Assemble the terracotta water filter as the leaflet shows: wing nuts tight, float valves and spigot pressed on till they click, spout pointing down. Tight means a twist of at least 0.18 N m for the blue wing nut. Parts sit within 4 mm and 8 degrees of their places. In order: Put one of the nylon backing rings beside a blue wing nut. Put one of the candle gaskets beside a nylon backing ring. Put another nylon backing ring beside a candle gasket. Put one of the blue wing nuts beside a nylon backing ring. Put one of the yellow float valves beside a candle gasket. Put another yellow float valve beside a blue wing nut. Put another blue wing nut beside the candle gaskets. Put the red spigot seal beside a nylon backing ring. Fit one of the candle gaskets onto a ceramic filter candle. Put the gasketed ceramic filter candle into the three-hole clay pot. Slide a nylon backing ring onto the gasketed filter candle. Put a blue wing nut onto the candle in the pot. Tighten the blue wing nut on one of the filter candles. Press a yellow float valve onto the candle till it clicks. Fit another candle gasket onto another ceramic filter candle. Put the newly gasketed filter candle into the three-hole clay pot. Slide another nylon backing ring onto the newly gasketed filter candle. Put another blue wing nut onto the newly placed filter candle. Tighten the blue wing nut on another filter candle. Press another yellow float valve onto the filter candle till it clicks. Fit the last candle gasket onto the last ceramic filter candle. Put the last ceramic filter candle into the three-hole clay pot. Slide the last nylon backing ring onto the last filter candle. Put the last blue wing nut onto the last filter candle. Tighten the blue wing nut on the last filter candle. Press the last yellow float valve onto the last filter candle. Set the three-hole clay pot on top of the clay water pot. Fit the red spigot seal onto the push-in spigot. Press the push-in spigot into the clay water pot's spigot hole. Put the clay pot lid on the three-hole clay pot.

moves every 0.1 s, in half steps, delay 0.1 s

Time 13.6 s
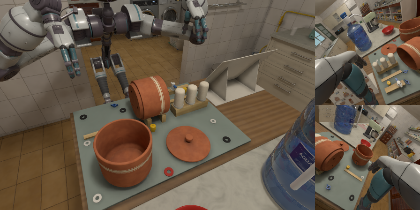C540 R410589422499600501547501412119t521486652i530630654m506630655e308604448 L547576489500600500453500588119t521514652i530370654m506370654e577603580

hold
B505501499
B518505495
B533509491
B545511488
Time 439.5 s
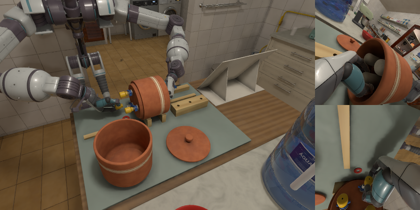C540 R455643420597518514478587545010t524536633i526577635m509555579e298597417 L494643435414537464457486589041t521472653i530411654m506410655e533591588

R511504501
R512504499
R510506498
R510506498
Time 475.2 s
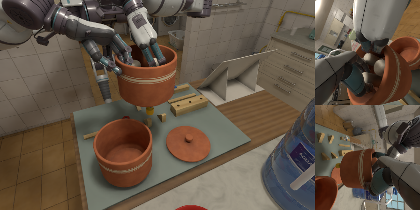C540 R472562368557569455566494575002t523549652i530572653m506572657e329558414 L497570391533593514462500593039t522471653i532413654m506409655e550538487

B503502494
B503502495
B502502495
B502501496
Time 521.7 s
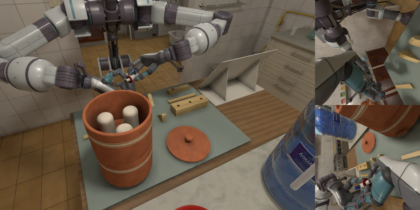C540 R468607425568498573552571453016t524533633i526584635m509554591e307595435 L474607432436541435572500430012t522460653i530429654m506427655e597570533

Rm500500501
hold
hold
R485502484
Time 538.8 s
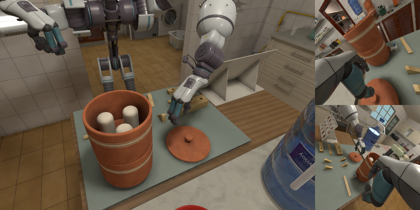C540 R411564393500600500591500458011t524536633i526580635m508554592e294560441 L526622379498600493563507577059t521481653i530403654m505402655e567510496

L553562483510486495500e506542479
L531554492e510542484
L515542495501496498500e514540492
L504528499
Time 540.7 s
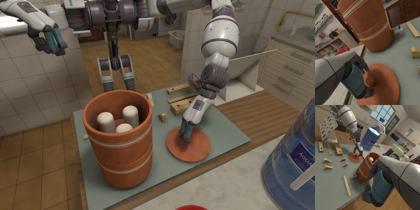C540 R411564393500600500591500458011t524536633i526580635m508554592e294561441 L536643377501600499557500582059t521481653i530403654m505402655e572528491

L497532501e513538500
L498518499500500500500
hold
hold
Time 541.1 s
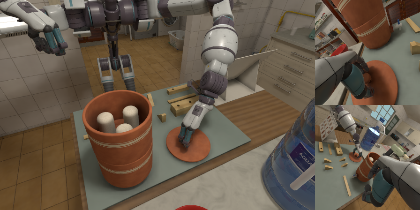C540 R411564393500600500591500458011t524536633i526580635m508554592e294561441 L536649377501600500557500582059t521481653i530403654m505402655e575536491

hold
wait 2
Lt500494500i500503500m500504500
Lt500493500i500505500m500505500
Lm500505500
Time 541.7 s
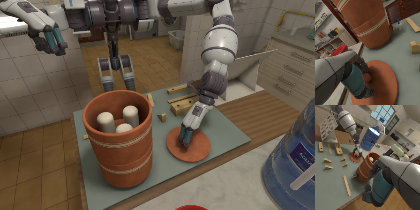C540 R411564393500600500591500458011t524536633i526580635m508554592e294561441 L536649377501600499557500582057t521481653i530403654m505403655e575535491

Lt500496500i500504500m500505500
Lt500497500i500504500m500505500
Lt500497500i500504500m500505500
Lt500497500i500504500m500505500
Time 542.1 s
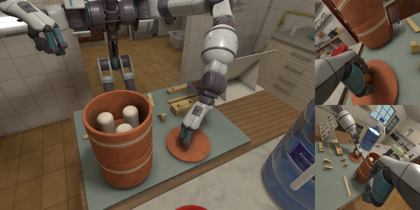C540 R411564393500600500591500458011t524536633i526580635m508554592e294561441 L536649377501600499557500582044t521474653i530409654m505410655e575535491

Lt500496500i500504500m500505500
Lt500496500i500504500m500505500
Lt500496500i500504500m500501500
Lt500496500i500504500
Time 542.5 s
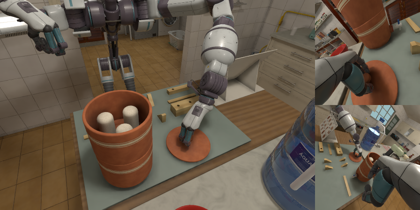C540 R411564393500600500591500458011t524536633i526580635m508554592e294561441 L536649377501600499557500582035t521470653i530414654m505415655e575535491

Lt500496500i500504500
Lt500496500i500499500
Lt500496500
Lt500495499i500505499m501503499
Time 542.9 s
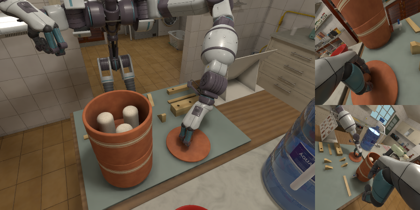C540 R411564393500600500591500458011t524536633i526580635m508554592e294561441 L536649377501600499557500582031t522465653i530415655m505414655e575535491

Lt501484496i499514497m501507498
Lt502478493i499518495m501510497
Lt502477492i499517495
L502500501m500509497
Lt502477492i499517495
hold
Lt503473491i499519494m501510496
Lt503470489i499521493m501511496
L502494501
L502484501
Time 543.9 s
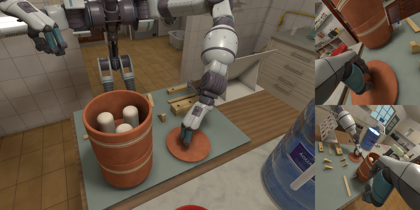C540 R411564393500600500591500458011t524536633i526580635m508554592e294561441 L536649377501600500557500582026t522463653i530418654m506416654e575536491

L500464500
L498438499
L497414501
L497392501
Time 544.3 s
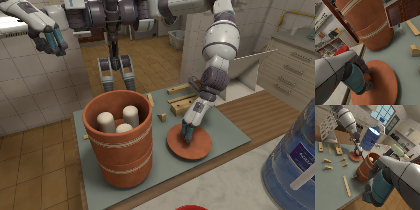C540 R412564392500600500591500458011t524536633i526580635m508554592e294561441 L536642377501600500557500582026t522463653i530418654m505416654e575532492

L497380501
L497378501e504454531
R499500502 L499384504e509468533
L499384502e504466529
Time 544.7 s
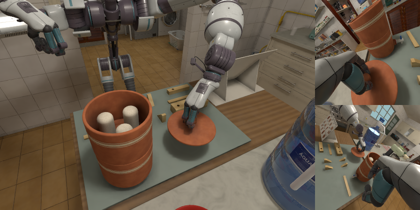C540 R411564392500600500591500458011t524536633i526580635m508554592e294561441 L536620377501600499557500582026t522463653i530418654m505416654e575521498

L499384502
L497382501e502472524
L496382501
L499384502
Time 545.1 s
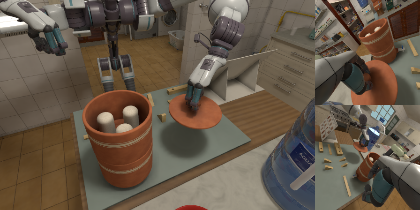C540 R411564392500600500591500458011t524536633i526580635m508554592e294560441 L536597377501600499557500582026t522463653i530418654m505416654e575514504

L497384501
L497382501e498484512
L484390496e493486502
L466400488e477474487
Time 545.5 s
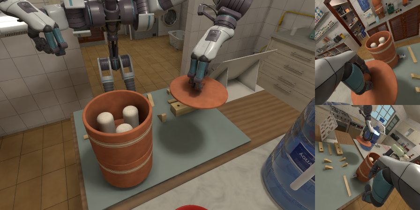C540 R411564393500600500591500458011t524536633i526580635m508554592e294560441 L535574377501600499557500582026t522463653i530418654m505416654e574509507

L435418474e459460472
L413450464e450466456
L399476457e445472448
L398490454e443478445
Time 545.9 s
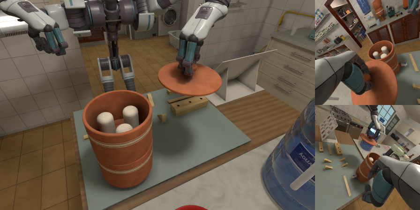C540 R412564393500600500591500458011t524536633i526580635m508554592e294560441 L522561371501600500557500582026t522463653i530418654m505416654e568503502

L399492457e441480445
L400490459e441482446
L400494459e437488445
L398490459e434488446
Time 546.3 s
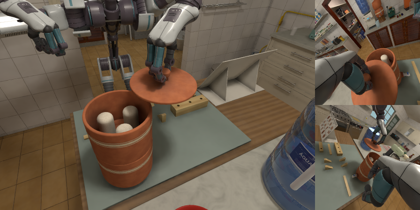C540 R412564392500600500591500458011t524536633i526580635m508554592e294560441 L502561362501600500556499583026t522463653i530418654m505416654e556500490

L396494458e430490447
L397490456e427492448
L406498459e432498452
L422504467e444502460
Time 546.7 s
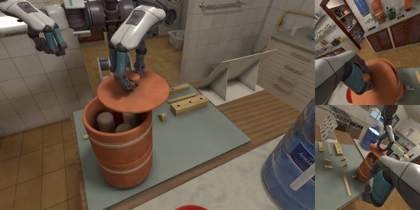C540 R411564392500600500591500458011t524536633i526580635m508554592e294561441 L481561353501600501556499583026t522463653i530418654m505416654e541498479

L446514478e463506472
L474526490e485510484
L492524497e498506495
Le502502501
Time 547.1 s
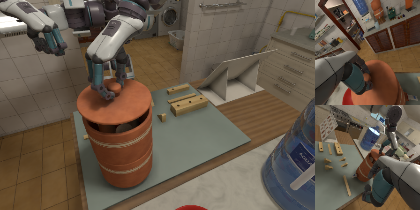C540 R411564392500600500591500458011t524536633i526580635m508554592e294560441 L471566348501600500556499583026t522463653i530418654m505416654e533500472

hold
hold
L499492504
hold
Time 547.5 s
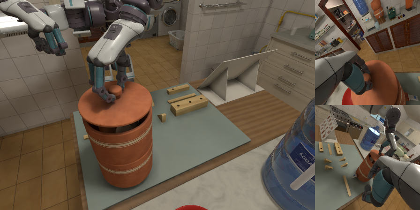C540 R412564392500600500591500458011t524536633i526580635m508554592e294561441 L471567348501600500556500583026t522463653i530418654m505416654e533500472

hold
L501492504
hold
hold
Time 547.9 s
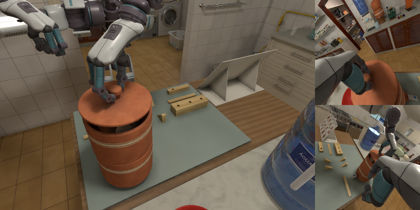C540 R412564392500600500591500458011t524536633i526580635m508554592e294561441 L471567348501600500556500583026t522463653i530418654m505416654e533500472

hold
L499494502
hold
L499500502
L500504500
